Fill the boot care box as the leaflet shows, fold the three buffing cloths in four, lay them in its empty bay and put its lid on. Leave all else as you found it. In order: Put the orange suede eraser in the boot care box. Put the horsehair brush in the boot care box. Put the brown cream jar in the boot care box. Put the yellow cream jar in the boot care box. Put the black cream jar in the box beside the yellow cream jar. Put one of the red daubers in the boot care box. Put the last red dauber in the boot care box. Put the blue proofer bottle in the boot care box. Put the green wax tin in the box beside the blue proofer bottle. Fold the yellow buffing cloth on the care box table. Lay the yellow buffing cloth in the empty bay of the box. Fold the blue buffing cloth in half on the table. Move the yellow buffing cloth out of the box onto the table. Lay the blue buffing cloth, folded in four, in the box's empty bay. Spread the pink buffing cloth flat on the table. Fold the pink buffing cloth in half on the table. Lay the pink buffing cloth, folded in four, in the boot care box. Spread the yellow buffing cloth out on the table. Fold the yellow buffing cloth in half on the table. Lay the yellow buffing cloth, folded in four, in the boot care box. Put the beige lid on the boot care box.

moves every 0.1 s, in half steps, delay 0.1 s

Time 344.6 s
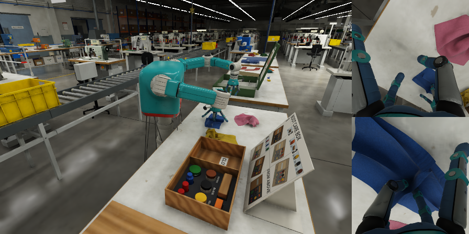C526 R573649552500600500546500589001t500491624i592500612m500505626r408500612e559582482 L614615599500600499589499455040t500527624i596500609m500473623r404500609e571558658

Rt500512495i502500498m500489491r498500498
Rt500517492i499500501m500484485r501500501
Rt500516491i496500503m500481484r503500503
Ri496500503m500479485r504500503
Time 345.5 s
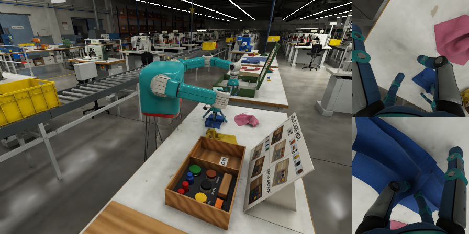C526 R572649552500600500546500589000t500496623i584500618m500509625r415500617e559582482 L614615599500600499589499455040t500527624i596500609m500473623r404500609e571558658

R498498500i495500503
R498490500i497500502
R500482500i497500502
R498472502i498500501
R498466502i500500499
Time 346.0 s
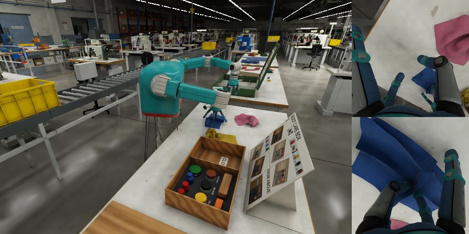C526 R572647551500600500546500589000t500496623i580500620m500509625r415500618e559580482 L614615599500600499589499455040t500527624i596500609m500473623r404500609e571558658

R498460500i501500499
R498458500i499500500
R498458500i496500502
R498458500e504470499
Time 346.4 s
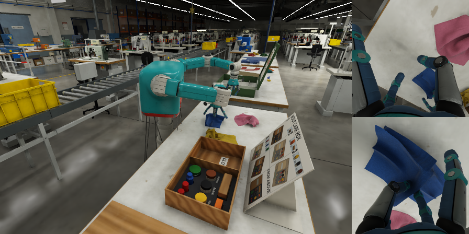C526 R572639552500600500546500589000t500496623i579500620m500509625r415500618e560576481 L614615599500600499589499455040t500527624i596500609m500473623r404500609e571558658

R498458500
R498456498
R498456498
R496452497
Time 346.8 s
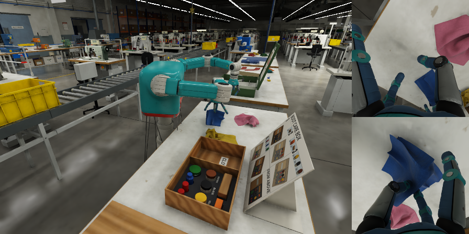C526 R572630551500600500546500589000t500496623i576500622m500509625r415500618e560570480 L614615599500600499589499455040t500527624i596500609m500473623r404500609e571558658

R497448495
R497446492
R498446488
R495448481
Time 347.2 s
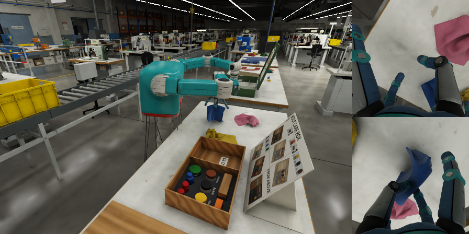C526 R572619550500600500546500589000t500496623i576500622m500509625r415500618e560564478 L614615599500600499589499455040t500527624i596500609m500473623r404500609e571558658

R493452475
R494456469
R492462469
R492468471
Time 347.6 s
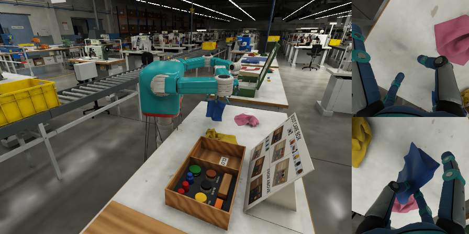C526 R571610544500600500546500589000t500496623i576500622m500509625r415500618e559559472 L614615599500600499589499455040t500527624i596500609m500473623r404500609e571558658

R494472471
R495476477
R495482481
R496486487
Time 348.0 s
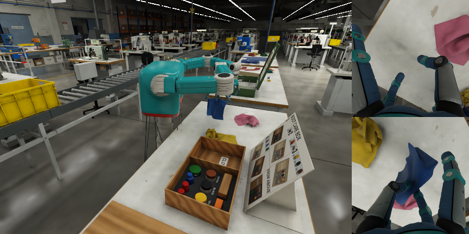C526 R570604539500600500546500589000t500496623i576500622m500509625r415500618e558557467 L614615599500600499589499455040t500527624i596500609m500473623r404500609e571558658

R497490492
R497492495
hold
hold
